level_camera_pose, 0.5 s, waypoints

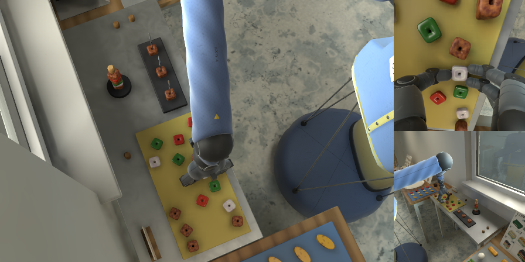R 29 1331 251, 0 100 0, 89 0 46, 29, tips 0 -26 158, 15 25 160, -15 24 159. Base. Camera 1342, 0 96 28, 100 0 0
R507833313500600500589500546029t500500500i500500500m500500500 B500500500

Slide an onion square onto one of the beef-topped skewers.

R504816322500600500589500546013t500503499i500497499m500499500
